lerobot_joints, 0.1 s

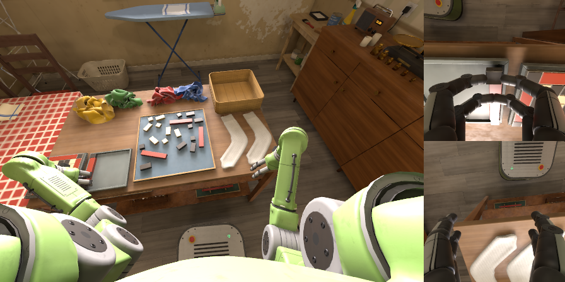R joints 18 -37 61 92 67 -155 -41, 359 -285 72, 0 0 -100, 0 100 0, 126, tips 18 -74 147, 18 74 147, -18 74 147, -18 -74 147. L joints 53 7 28 77 136 135 -7, 383 553 43, 14 1 -99, -7 100 0, 20, tips 18 16 132, 18 -19 131, -18 -6 131, -18 5 131. Torso joints 692. Base. Camera 102 -4 745, 55 -4 -84, -8 -100 0
{"right_j1.pos": 17.5, "right_j2.pos": -36.7, "right_j3.pos": 60.7, "right_j4.pos": 91.6, "right_j5.pos": 66.5, "right_j6.pos": -155.5, "right_j7.pos": -41.0, "right_grip.pos": 100, "right_thumb_x.pos": 18.4, "right_thumb_y.pos": -73.8, "right_thumb_z.pos": 146.7, "right_index_x.pos": 18.4, "right_index_y.pos": 73.6, "right_index_z.pos": 146.7, "right_middle_x.pos": -18.4, "right_middle_y.pos": 73.7, "right_middle_z.pos": 146.7, "right_ring_x.pos": -18.4, "right_ring_y.pos": -73.7, "right_ring_z.pos": 146.7, "left_j1.pos": 52.8, "left_j2.pos": 6.6, "left_j3.pos": 28.4, "left_j4.pos": 76.8, "left_j5.pos": 135.9, "left_j6.pos": 135.1, "left_j7.pos": -7.1, "left_grip.pos": 16, "left_thumb_x.pos": 18.4, "left_thumb_y.pos": 16.5, "left_thumb_z.pos": 131.5, "left_index_x.pos": 18.4, "left_index_y.pos": -19.1, "left_index_z.pos": 130.8, "left_middle_x.pos": -18.4, "left_middle_y.pos": -5.7, "left_middle_z.pos": 130.8, "left_ring_x.pos": -18.4, "left_ring_y.pos": 5.5, "left_ring_z.pos": 131.1, "t1.pos": 691.5, "forward.pos": 0.0, "left.pos": 0.0, "turn_left.pos": 0.0}

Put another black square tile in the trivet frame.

{"right_j1.pos": 17.5, "right_j2.pos": -36.7, "right_j3.pos": 60.7, "right_j4.pos": 91.6, "right_j5.pos": 66.5, "right_j6.pos": -155.5, "right_j7.pos": -41.0, "right_grip.pos": 100, "right_thumb_x.pos": 18.4, "right_thumb_y.pos": -73.8, "right_thumb_z.pos": 146.7, "right_index_x.pos": 18.4, "right_index_y.pos": 73.6, "right_index_z.pos": 146.7, "right_middle_x.pos": -18.4, "right_middle_y.pos": 73.6, "right_middle_z.pos": 146.7, "right_ring_x.pos": -18.4, "right_ring_y.pos": -73.6, "right_ring_z.pos": 146.7, "left_j1.pos": 52.8, "left_j2.pos": 6.9, "left_j3.pos": 26.9, "left_j4.pos": 76.7, "left_j5.pos": 137.5, "left_j6.pos": 132.7, "left_j7.pos": -5.6, "left_grip.pos": 4, "left_thumb_x.pos": 18.4, "left_thumb_y.pos": 8.6, "left_thumb_z.pos": 127.3, "left_index_x.pos": 18.4, "left_index_y.pos": -7.9, "left_index_z.pos": 125.6, "left_middle_x.pos": -18.4, "left_middle_y.pos": 5.2, "left_middle_z.pos": 124.5, "left_ring_x.pos": -18.4, "left_ring_y.pos": -5.4, "left_ring_z.pos": 124.8, "t1.pos": 691.5, "forward.pos": -0.2, "left.pos": 0.2, "turn_left.pos": 0.0}
